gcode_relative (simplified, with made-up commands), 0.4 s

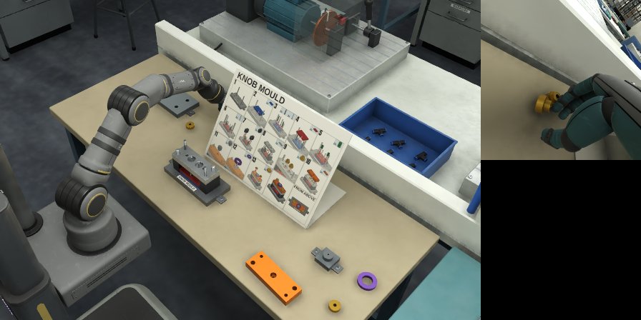R 655 75 27, 0 0 -100, 89 -46 0, 24, tips 12 21 104, 18 58 105, 4 57 105. Base. Camera -245 -883 1151, 49 50 -71, 71 -70 0

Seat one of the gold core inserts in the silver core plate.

G91 G1 X3.1 Y9.1 Z9.1 A0.0 B0.0 C0.0 S24.0
